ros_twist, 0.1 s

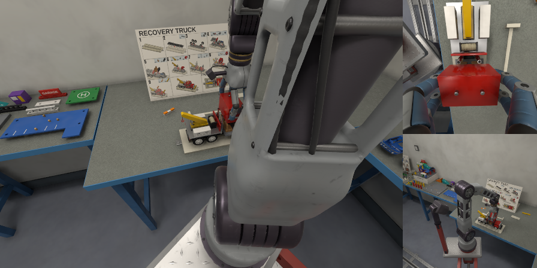R 537 -252 933, 0 -1 -100, 86 -51 0, 79, tips 18 -48 147, 18 47 147, -18 47 146, -18 -48 146. Base. Camera 299 134 1271, 48 -48 -73, -71 -70 0

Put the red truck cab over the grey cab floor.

twist: {linear: {x: 0.002, y: -0.002, z: -0.097}, angular: {x: 0.00, y: 0.00, z: 0.00}}
gripper: {position: 0.064}
thumb: {thumb_x: 0.000, thumb_y: 0.000, thumb_z: 0.000}
index: {index_x: 0.000, index_y: 0.000, index_z: 0.000}
middle: {middle_x: 0.000, middle_y: 0.000, middle_z: 0.000}
ring: {ring_x: 0.000, ring_y: 0.000, ring_z: 0.000}
cmd_vel: {linear: {x: 0.000, y: 0.000}, angular: {z: 0.00}}
